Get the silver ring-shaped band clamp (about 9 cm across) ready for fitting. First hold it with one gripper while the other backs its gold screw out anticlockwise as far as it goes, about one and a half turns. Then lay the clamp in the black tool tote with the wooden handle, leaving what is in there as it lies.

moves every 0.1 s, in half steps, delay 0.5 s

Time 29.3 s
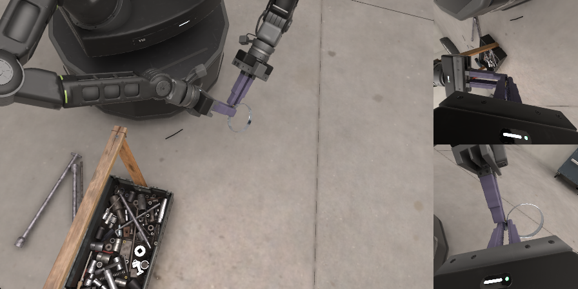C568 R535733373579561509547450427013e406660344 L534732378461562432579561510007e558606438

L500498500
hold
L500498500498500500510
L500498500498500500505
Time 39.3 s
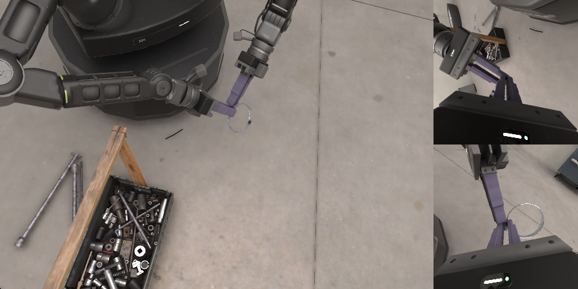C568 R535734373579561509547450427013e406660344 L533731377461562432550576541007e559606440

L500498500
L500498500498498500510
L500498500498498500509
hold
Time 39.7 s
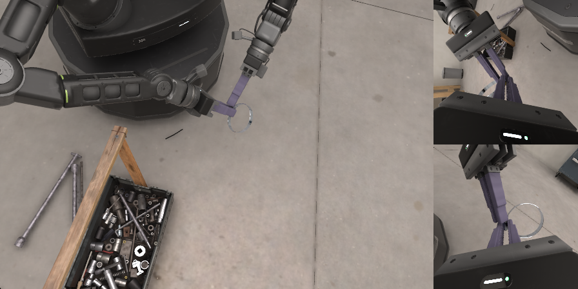C568 R534734373578562509548450427013e407659344 L533731377460562432522578559007e559606441

hold
hold
L502500498500500500500
L505494503
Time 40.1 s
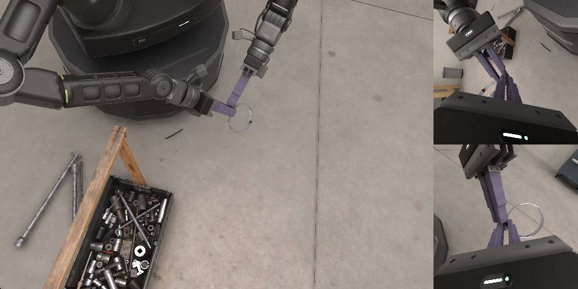C568 R535734373578561509548450428013e407659344 L533730377461562432521578558007e559606441

L509486514
L516476527
L521466539
R487504497496498501500 L529456549500500500540
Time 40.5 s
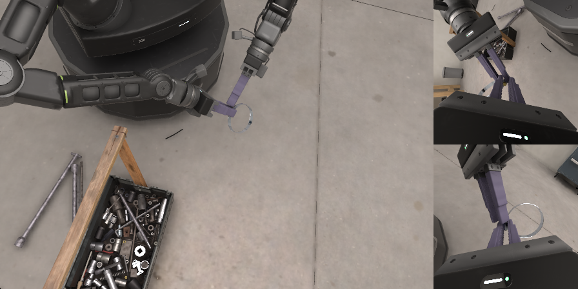C568 R535734373579561509547450427013e406660344 L533730377460561432521578558016e559606441

R465512489489496504500 L533448558500500500540
R439522483483492508500 L534444562500500500540
R420530479477488509500 L534444562500502500538
R407534475473486510500 L531450557
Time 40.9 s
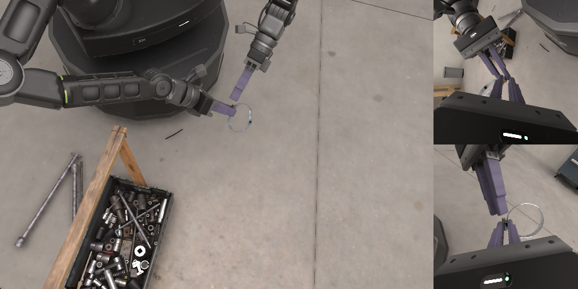C568 R535733373579561509547450427013e406660344 L536726381460561432521578558016e559603445

R396536473470484513500e444458526 L526460545
R388536473470482515500 L517472529
R384534474470482515500 L507488513
R384532476472482514500
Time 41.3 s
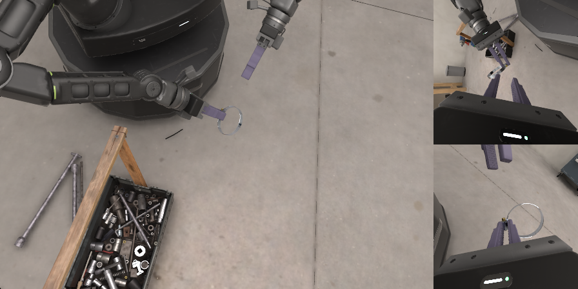C568 R525737370576565506552445435013e402656345 L543715394461561431521578558036e554594459

R382528476473482516500
R380524477473482516500
R383522478475480516500
R382520474475480518500
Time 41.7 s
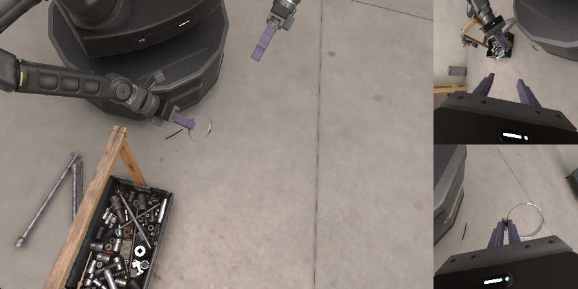C568 R501745364569572500565438456013e389647351 L548707402461561432521578558060e549589471

R381516472475480518500
R383514468475480518500
R383514462476478520500
R391514450476478520500
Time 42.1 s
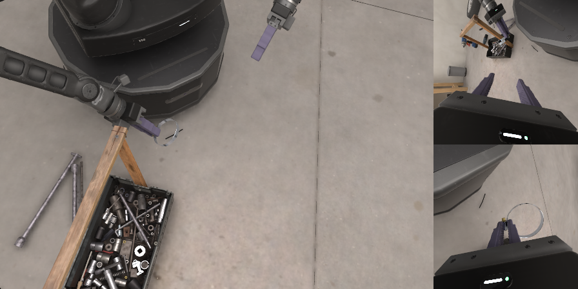C568 R474751359561579493576439479013e378636361 L548707402460561432521578558060e549589471

R402514437476478520500
R422514423476480522500
R444516410478482519500
R468518399481484516500
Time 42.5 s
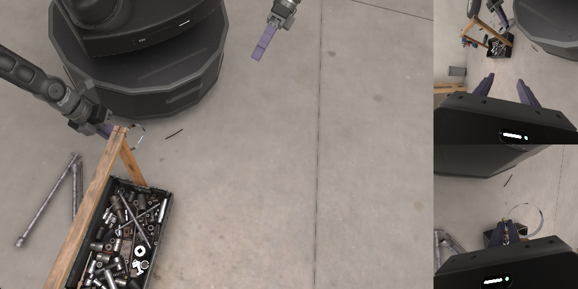C568 R448755353552584486585448503013e371627372 L548707402460561432521578558060e549589471

R493520393485486516500
R515522390486490513500
R534522390490492508500
R547522394491494508500
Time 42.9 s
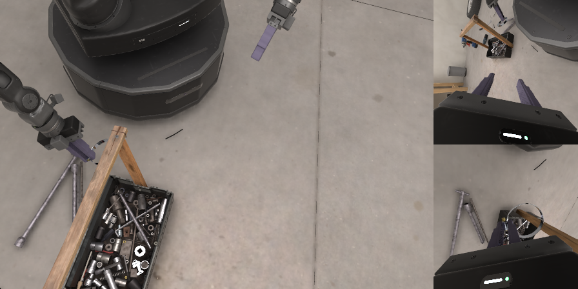C568 R430758340543588480589462524013e369623377 L548707402460561432521578558060e549589471

R553524396493498506500
R557524404495498503500
R553526415495498503500
R546530431 L500498502
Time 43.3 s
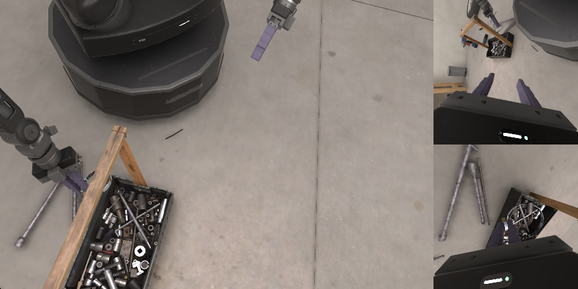C568 R427763317536589473589476538013e377627365 L548707402460562432521578558060e549588471

R539532444497500503500
R528536461
R520538477
R514540487
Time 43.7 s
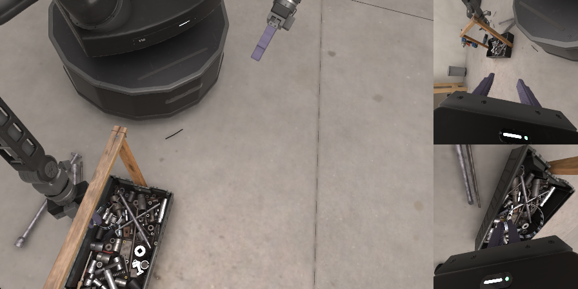C568 R440770291533589470588481543013e392636352 L548707402460562432521578558060e549588471

R512536489
R510530492
R509524492
R505516495
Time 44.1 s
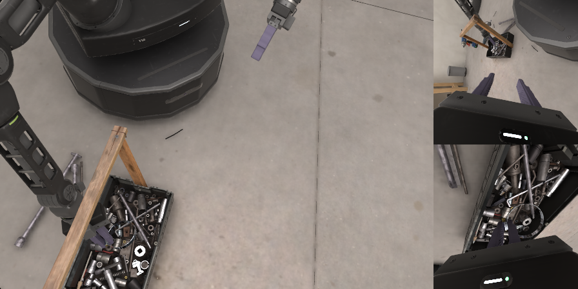C568 R447778280532590469588483544013e403647345 L548707403460562432521578558060e548588472

hold
hold
hold
hold
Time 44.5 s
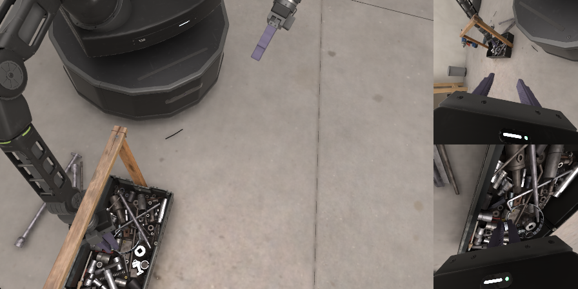C568 R450785278532590469589483543013e407656344 L548707403460562432521578558060e548588472

hold
L502498500
hold
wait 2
R498502502500500500513
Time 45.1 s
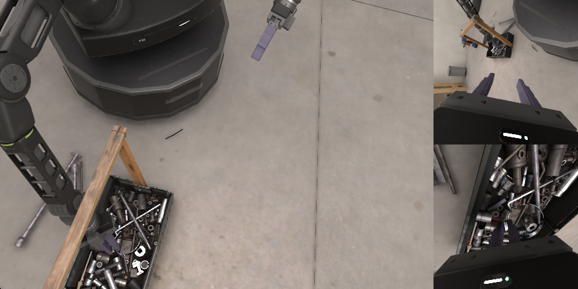C568 R450787277532589469589483543013e407658344 L548707402460561432521578558060e549588471

hold
hold
hold
hold
hold
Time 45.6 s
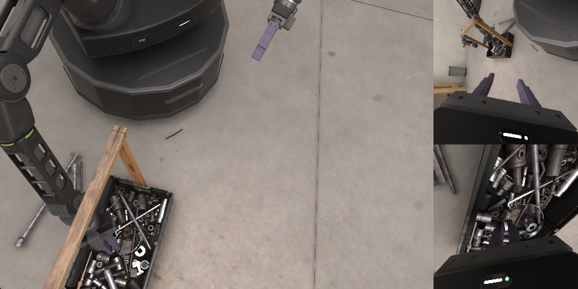C568 R450787277532589469589483543013e407658344 L548707402460561432521578558060e549588471

hold
hold
R500492500
R498482502
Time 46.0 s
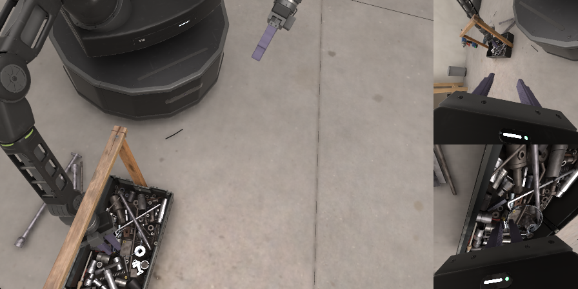C568 R450788277532590469589483543024e407658344 L548707402460561432521578558060e549588471

R493470506
R490460510
R485452516
R476448524
R468450532
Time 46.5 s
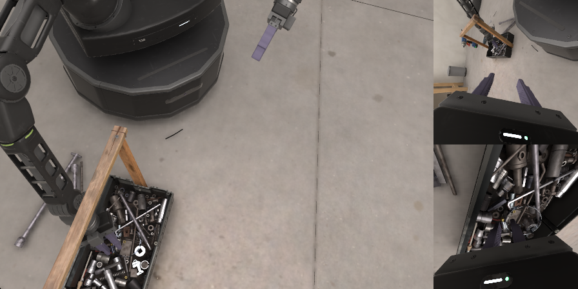C568 R450787277532590469589483543026e407658344 L548707402460561432521578558060e549588471

R459458539
R454468545
R453476547
R458482542
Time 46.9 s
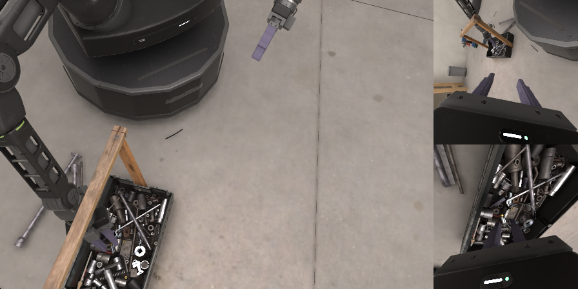C568 R448779280532589469589483543026e404649345 L548707402460561432521578558060e549588471

R466488534
R478492521
R490496508
R497498503
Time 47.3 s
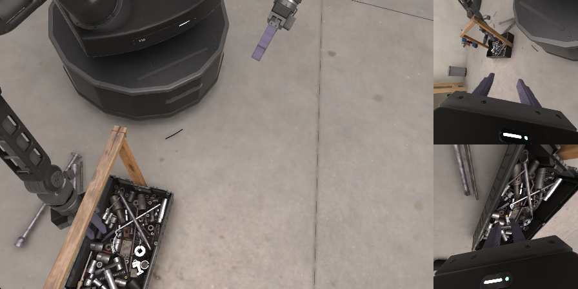C568 R439770288532589469589483543026e396638350 L548707402460561432521578558060e549588471

hold
hold
hold
hold
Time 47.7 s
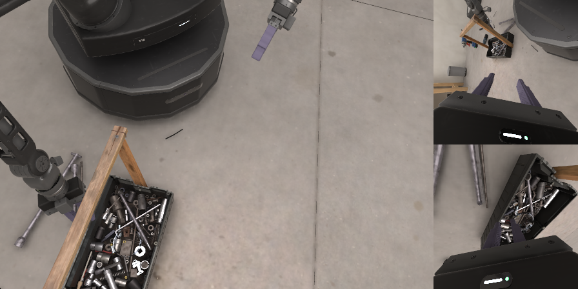C568 R432767295532590469589483543026e388634355 L548707402460561432521578558060e549588471

hold
hold
hold
hold
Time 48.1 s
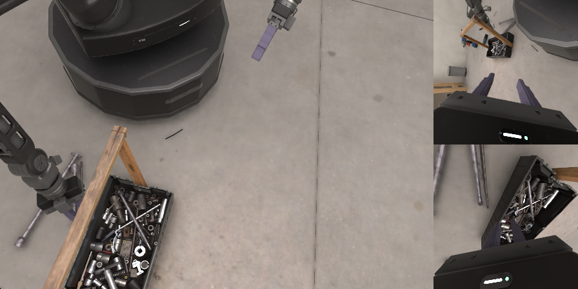C568 R431767296532590469589483543026e388634355 L548707402460562432521578558060e549588471

hold
hold
hold
hold
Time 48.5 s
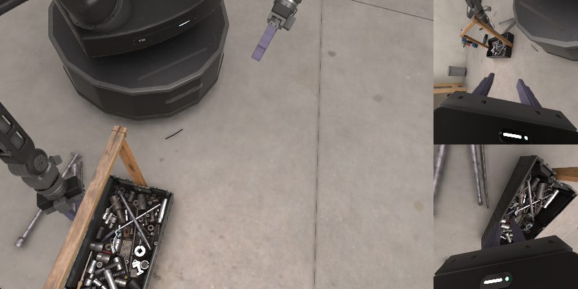C568 R431767296532590469589483543026e388634355 L548707402460561432521578558060e549588471

done
